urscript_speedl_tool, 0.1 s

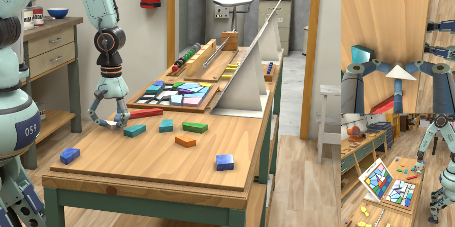R -166 495 1462, 0 100 0, -68 1 73, 37, tips 0 -27 132, 22 13 133, -23 13 133. Base. Camera 519, 0 30 95, 100 0 0

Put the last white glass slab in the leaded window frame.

speedl(in_tool([0.000, 0.000, 0.000, 0.00, 0.00, 0.00]), a=5)
rq_move(192)
set_thumb([0.000, 0.025, 0.000])
set_index([-0.021, -0.010, -0.001])
set_middle([0.016, -0.008, -0.002])
set_base([0.000, 0.000, 0.00])
